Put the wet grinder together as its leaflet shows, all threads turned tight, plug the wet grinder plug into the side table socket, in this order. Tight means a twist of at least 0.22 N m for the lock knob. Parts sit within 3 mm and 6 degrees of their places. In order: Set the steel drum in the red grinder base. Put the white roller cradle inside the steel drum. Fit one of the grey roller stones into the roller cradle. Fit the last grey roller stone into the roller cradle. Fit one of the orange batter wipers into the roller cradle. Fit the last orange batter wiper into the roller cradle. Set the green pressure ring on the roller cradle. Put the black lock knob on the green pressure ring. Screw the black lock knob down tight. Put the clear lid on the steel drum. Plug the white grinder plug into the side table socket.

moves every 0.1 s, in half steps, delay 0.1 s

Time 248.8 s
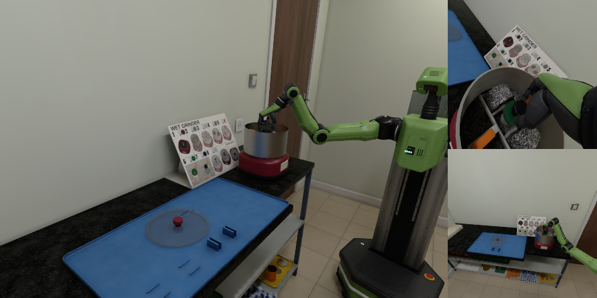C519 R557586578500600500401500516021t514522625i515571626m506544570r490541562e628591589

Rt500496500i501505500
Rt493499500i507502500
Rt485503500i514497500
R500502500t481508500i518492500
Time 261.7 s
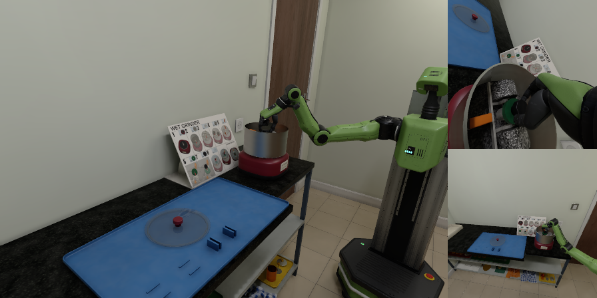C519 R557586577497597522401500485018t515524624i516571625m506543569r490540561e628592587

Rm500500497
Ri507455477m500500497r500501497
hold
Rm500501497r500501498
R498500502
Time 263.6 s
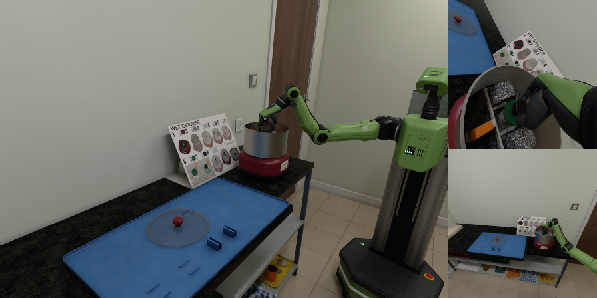C519 R557586577500599511400500501019t512524624i516570625m506545562r490543556e628591588

R499500506490514501500t511544478
R499500506492514501500
R499500506492512501500t513544479
R500500502500500500500
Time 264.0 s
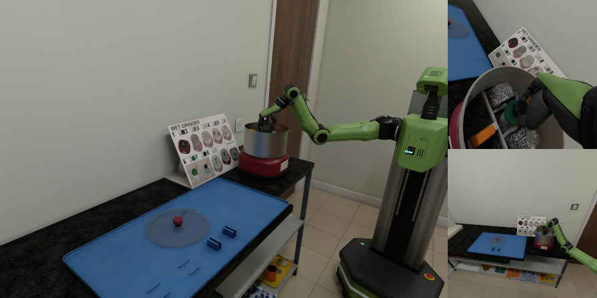C519 R557586577500600505401500510018t509524623i516570625m506545562r490543556e628591588

Rt515545479i507457479
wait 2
Rt515545478
Rt514539483i506462484
R500500502t506518496i501483496
R500498500t500499500i500501500
R500492502500498500500t500499500i501502500
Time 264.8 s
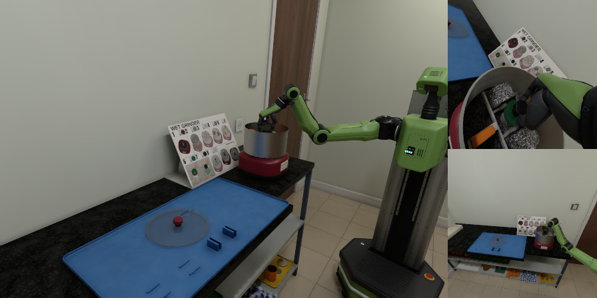C519 R557586577500600505400500509019t510523624i516570625m506545562r490543556e628591588

R500480502500496500500t501498500i501503500
R502456500500488500500t500498499i500504500
R502434500500480502500t502488499i499510500m500499504r500498504
R503422510503476508500t504491500i499508500m500498507r500497506
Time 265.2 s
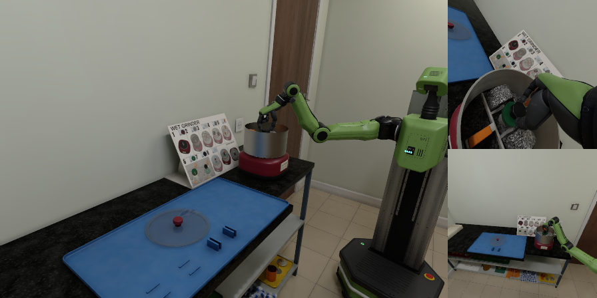C519 R557582577500600505400500505024t510521624i516573625m506545562r490543556e627588588

R505422522508478515500t504494501i499503500m500498507r500497507
R490444533510482519500t503500501m500500507r500499505
R468468536512486519500i500499501m500500505r500500504
R469488524510490513500
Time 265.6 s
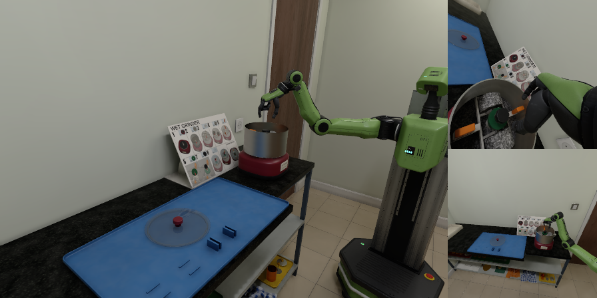C519 R556567582490599509401491489035t514512624i515580625m506543571r490540563e627579588

Rt501501500
R498500500r500500501
hold
hold
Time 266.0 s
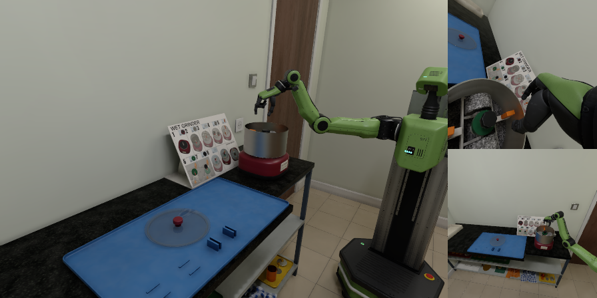C519 R552565585484598513402487484034t515513624i515580626m506543574r490540566e627577590

B506500503
B518500510
B533501519
B546501528
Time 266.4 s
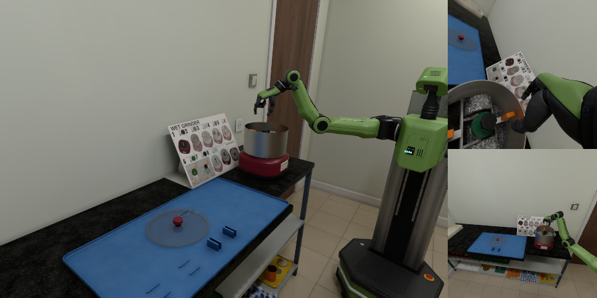C519 R550564583484598512402486484033t515513624i515580626m506543574r490540566e625578587

R497504490 B556502532
R499502494 B561502534
B561502534
B557502530
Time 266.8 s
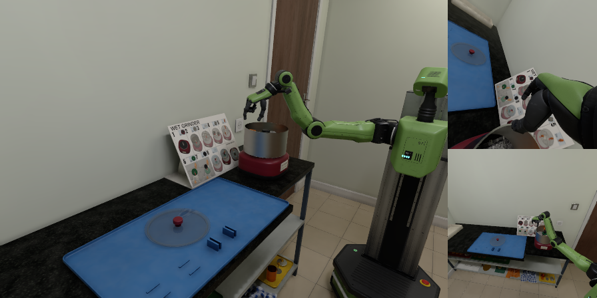C519 R536565554483598511404486477033t515513624i515580626m506543574r490540566e608578561

B548502526
B537501520
R505496505 B522501511
R503494510 B511501504
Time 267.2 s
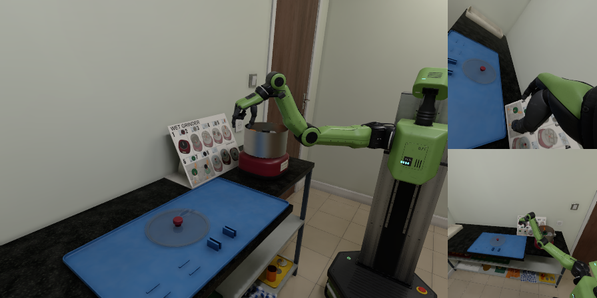C519 R521566517483598510406487468033t515513624i515580626m506543574r490540566e595578535

B511501504
R502496504 B523501509
B537501516
B550501521
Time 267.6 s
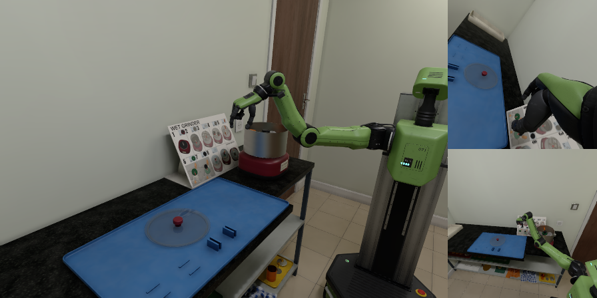C519 R519564510482598509407486466033t515513624i515580626m506543574r490540566e591577527

B558502525
R502500500 B563502528
R502500498 B563502528
B561502526
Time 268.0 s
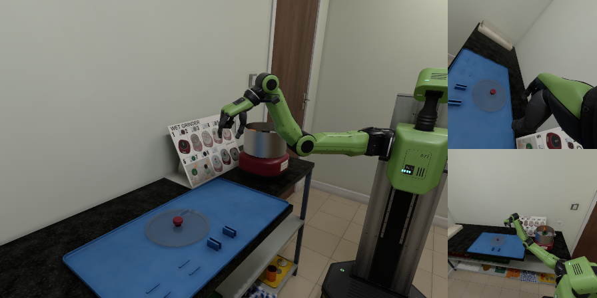C519 R508565475482598508410486459033t515513624i515580626m506543574r490540566e579578499

B555502524
B546501519
B534501514
B519501508
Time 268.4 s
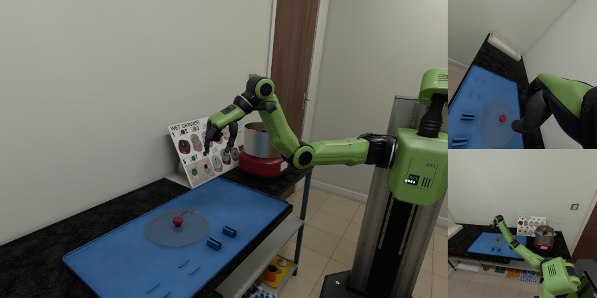C519 R499566440481598507413487453033t515513624i515580626m506543574r490540566e568578470

hold
R503494508
hold
hold
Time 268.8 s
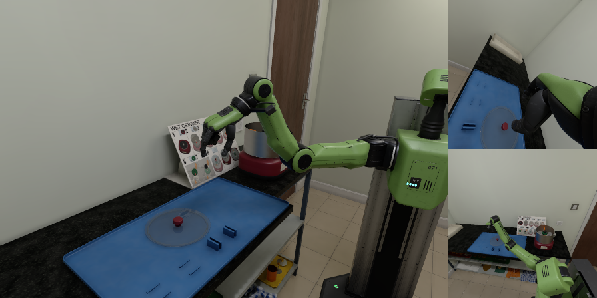C519 R498565435481598507413487452033t515513624i515580626m506543574r490540566e566578464

hold
hold
hold
hold
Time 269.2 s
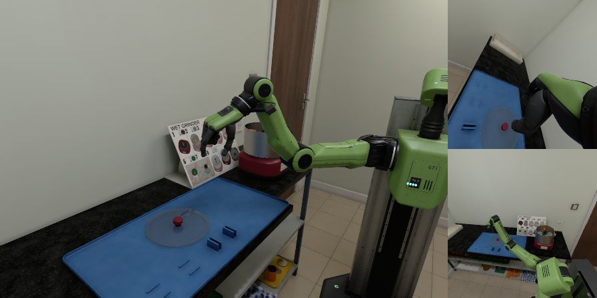C519 R498565434481598507413487452033t515513624i515580626m506543574r490540566e566578464

hold
R482536498511496505500 B500500500
R466570498521492509500
R458590499526490513500
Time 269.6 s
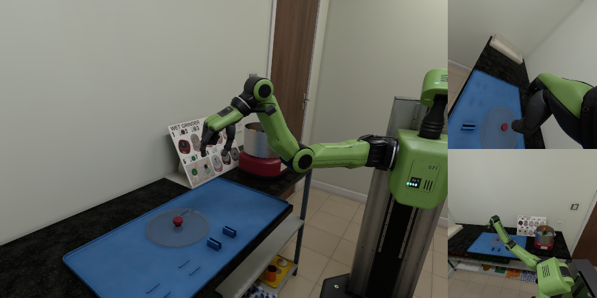C519 R497565434481598507414486451033t515513624i515580626m506543574r490540566e566579464

R458590501526490513500
R462590505528490513500
R465590508528488513500
R465590510526488513500
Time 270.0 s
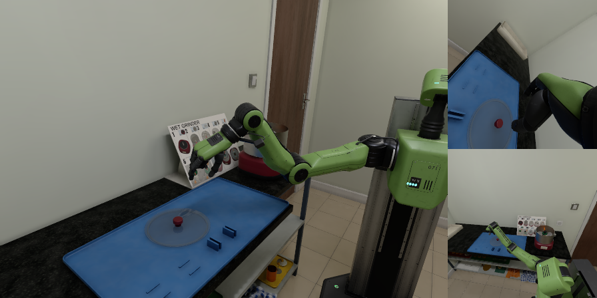C519 R488584435472593524418490443033t515513624i515580626m506543574r490540566e566591467

R465592510526488513500
R467592510524488511500
R469592510522488511500
R471592510522488511500
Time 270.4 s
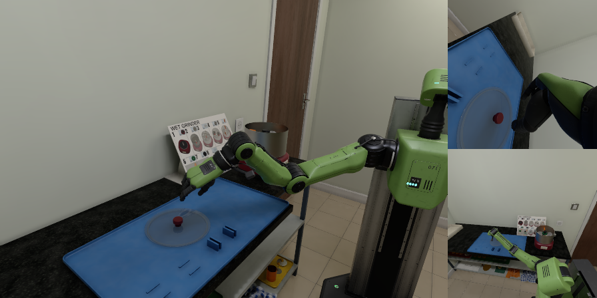C519 R480605438460583539425495434033t515513624i515580626m506543574r490540566e566603472

R475588511519488510500
R485556508513492504500
R494520503
hold
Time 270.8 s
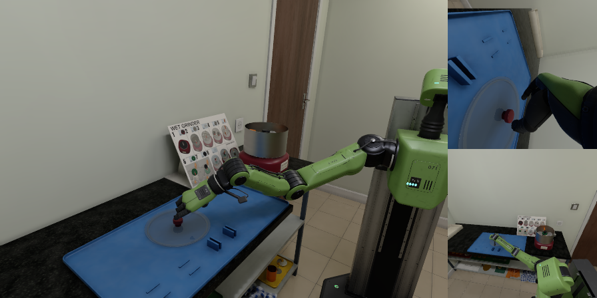C519 R474622441452574546431500428033t515513624i515580626m506543574r490540566e568611476

hold
hold
hold
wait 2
R491512509500502502500
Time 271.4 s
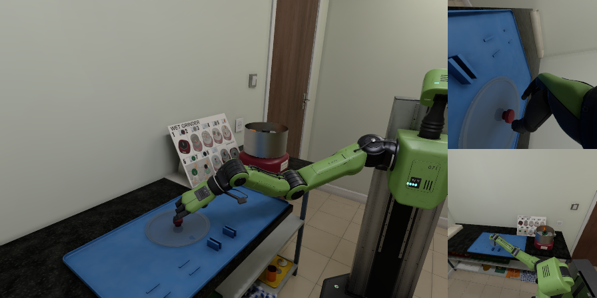C519 R474622440452574546431500428033t515513624i515580626m506543574r490540566e568610476

R482528520500504502500
R477538525500504500500
R477536523500504500500
R482528516
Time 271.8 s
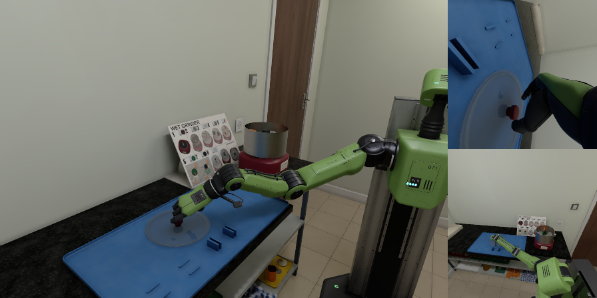C519 R471628444453574548429500429033t515513624i515580626m506543574r490540566e568611477

R487520512500502500500
R493512507
R495506505
hold
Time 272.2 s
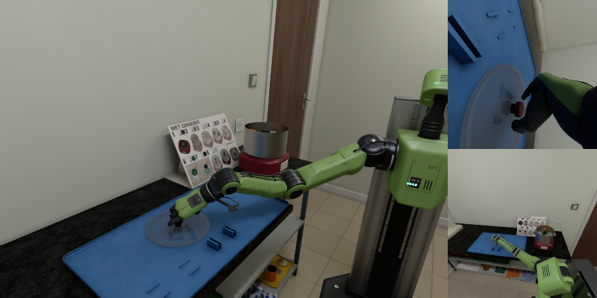C519 R468631447453574548428500430033t515513624i515580626m506543574r490540566e568611478

hold
hold
Rt500505500i500495499
hold
Rt500505500i500495500
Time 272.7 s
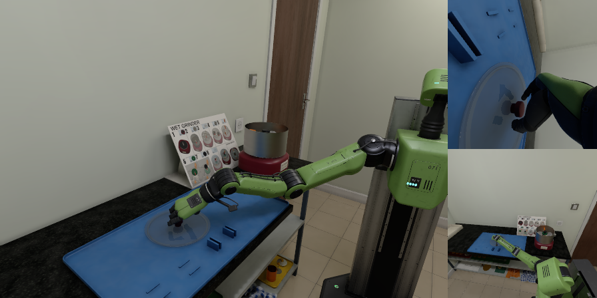C519 R468632447453574548428500430032t515514624i515579626m506543574r490540566e567611478

Rt500504500i500496500
Rt500504500i500496500
Rt500504500i500495500
Rt500504500
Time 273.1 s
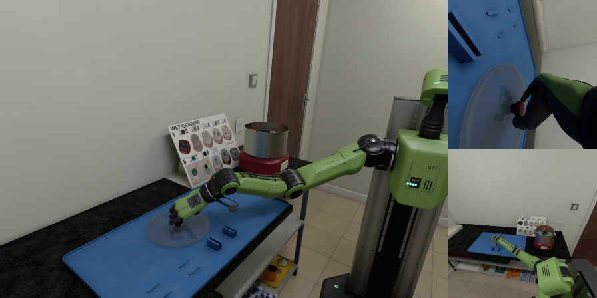C519 R468632447453574548428500430022t515520624i515572625m506543574r490540566e567611478

Rt500504500i500496500
Rt500504500i500495500
Rt500504500
Rt500505499i500495499r500500499
Rt500511497i501489496m500500497r500500497
Rt501517496i502483495
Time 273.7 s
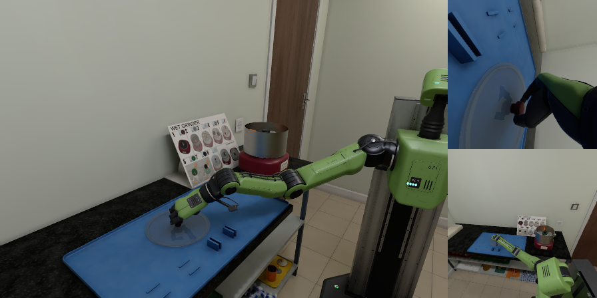C519 R468632447453574548428500430016t515524624i515568626m507543574r490540565e567611478

Ri502484495m500500497r500500497
Rt502517496i503484496m500500497r500500497
Rm500500497
Rm500500497r500500497
hold
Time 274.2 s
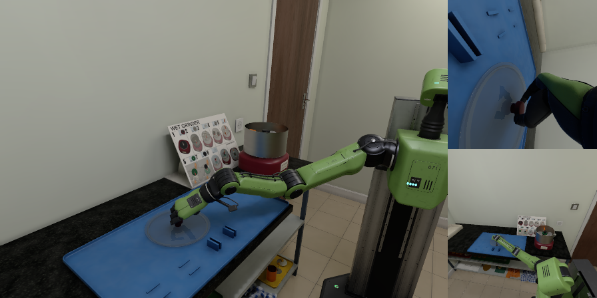C519 R468632447453574548428500430015t515525624i516567625m507543569r490540561e567611478

Ri502483495m500500497r500501497
R500498500
R500494500m500500497r500501498
R500490500
R500486500
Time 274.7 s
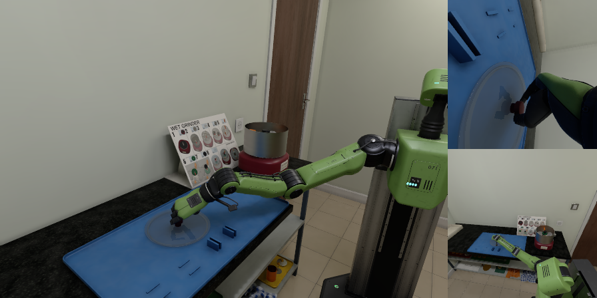C519 R468631447453574548428500430015t516525624i516567625m507543564r490542557e567610478

R505474495m500501499r500501499
R515456488
R532444478500498500500
R547442470500496500500
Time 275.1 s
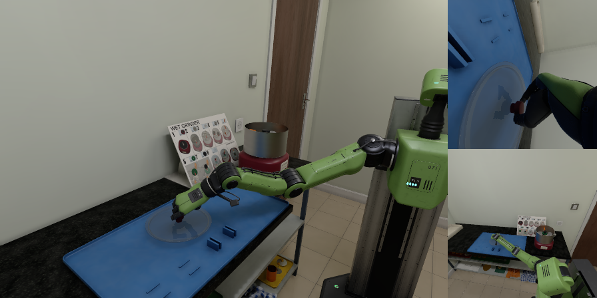C519 R470625445453574548429500430015t516525624i516567625m507544563r490543556e567609477

R558462463
R564496460500496498500
R566528462500496498500
R565546468500496500500
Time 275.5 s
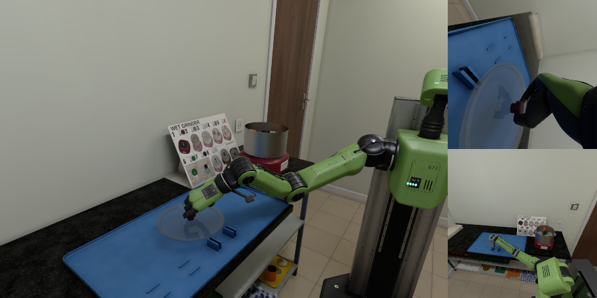C519 R482620437452575546431500428015t516525624i516567625m507544563r490543556e569613476

R552542480500496502500
R527522491
hold
hold
